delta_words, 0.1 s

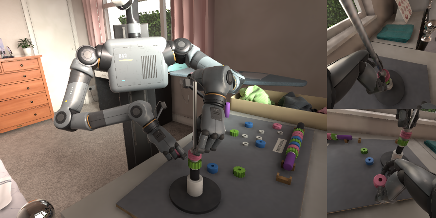R 31 436 684, 37 88 28, 44 10 -89, 19, tips 17 22 107, 26 70 109, 6 44 65, -13 41 57. L 77 321 525, -37 93 7, -8 -11 99, 11, tips 17 -26 107, 25 -64 109, 6 -44 67, -13 -42 59. Base. Camera 489, -2 34 94, 100 5 0

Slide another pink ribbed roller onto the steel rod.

R right 0 close 15t501506498i500493498m500501498r500500500 L right 0 open 5t500503500i501494500m500500506r500501505 B500500500
